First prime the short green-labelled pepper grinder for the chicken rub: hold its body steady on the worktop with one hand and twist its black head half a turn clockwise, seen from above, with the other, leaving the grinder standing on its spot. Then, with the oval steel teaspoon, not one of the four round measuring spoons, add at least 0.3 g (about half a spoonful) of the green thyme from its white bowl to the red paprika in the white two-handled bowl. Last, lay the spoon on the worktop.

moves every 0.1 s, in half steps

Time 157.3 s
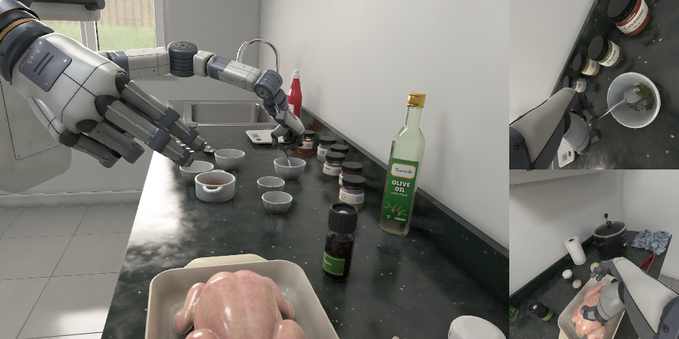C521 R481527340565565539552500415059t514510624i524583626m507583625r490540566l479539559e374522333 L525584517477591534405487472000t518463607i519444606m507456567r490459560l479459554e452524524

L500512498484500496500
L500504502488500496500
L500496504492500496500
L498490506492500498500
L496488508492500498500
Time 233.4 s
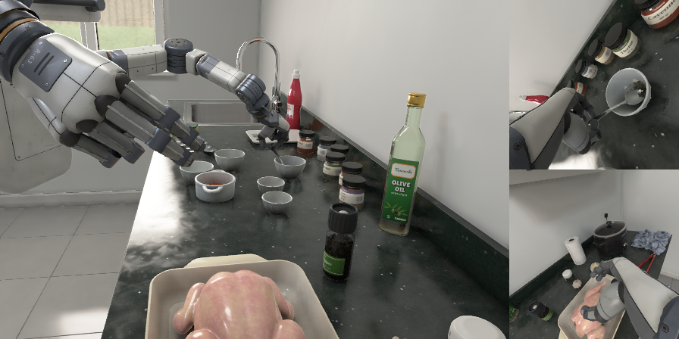C521 R481527340565565539552500415059t514510624i524583626m507583625r490540566l479539559e374522333 L516584516485594530414502450000t517462606i519444607m506456567r490458559l478459554e448522529

L500506506482500488500
L498506504480500486500
L496506506478500486500
L492502512480500488500
L490498516484500490500
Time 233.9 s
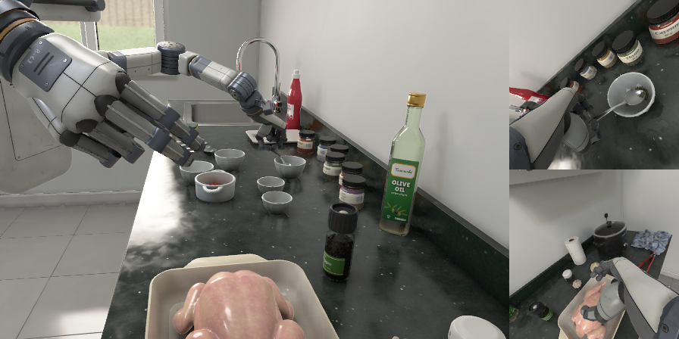C521 R481527340565565539552500415059t514510624i524583626m507583625r490540566l479539559e374522333 L516586518496599511414502449000t517462606i519444607m506456567r490458559l478459554e440524538

L494496510490500494500
hold
hold
hold
hold
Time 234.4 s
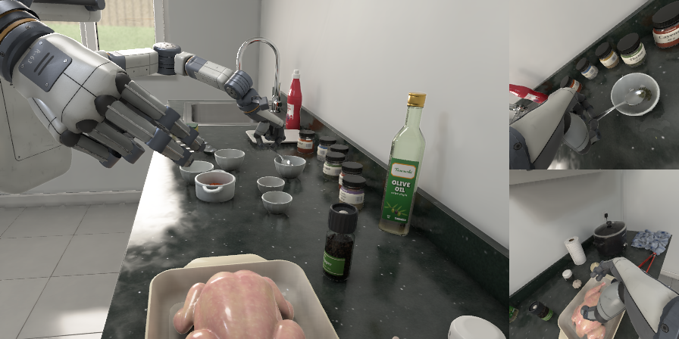C521 R481527340565565539552500415059t514510624i524583626m507583625r490540566l479539559e374522333 L515585519499600507414502449000t517462606i519444607m506456567r490458559l478459554e438525540

hold
hold
hold
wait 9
Lt501497499
hold
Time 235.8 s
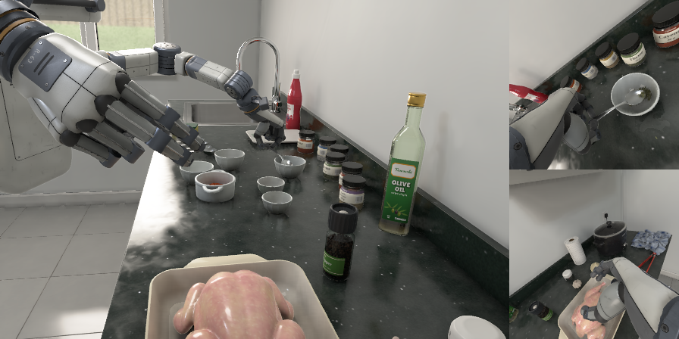C521 R481527340565565539552500415059t514510624i524583626m507583625r490540566l479539559e374522333 L515585519499600507414502449000t517462606i519444607m506456567r490458559l478459554e438525540

hold
hold
hold
hold
hold
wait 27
